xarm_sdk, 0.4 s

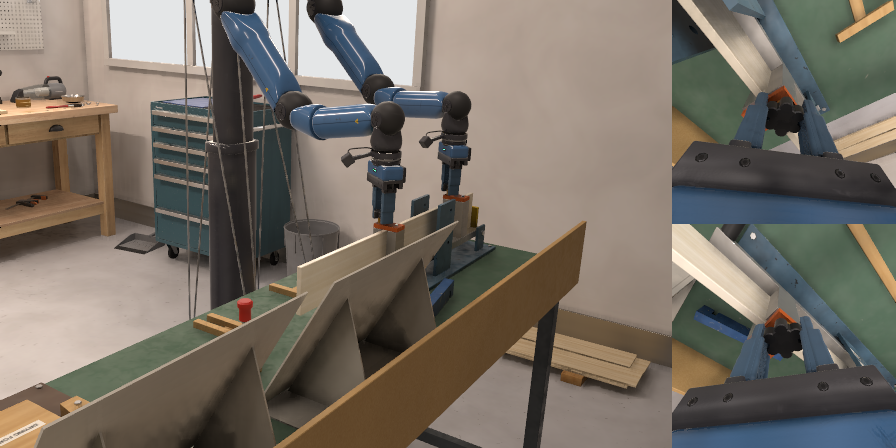R 643 -347 197, 0 1 -100, -80 60 1, 37. L 646 11 196, 0 0 -100, -73 69 0, 37. Base. Camera 1413 -1732 634, -52 81 -28, 83 55 3
right.set_servo_cartesian([642.7, -347.5, 196.7, 179.6, 0.3, -126.7])
right.set_gripper_position(334)
left.set_servo_cartesian([645.6, 10.8, 195.9, 179.8, 0.1, -133.3])
left.set_gripper_position(335)
base.move(0.0, 0.0, 0.0)

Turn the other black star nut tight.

right.set_servo_cartesian([642.9, -347.5, 196.3, 179.6, 0.3, -170.5])
right.set_gripper_position(254)
left.set_servo_cartesian([645.9, 10.0, 195.4, 179.7, 0.1, -177.1])
left.set_gripper_position(253)
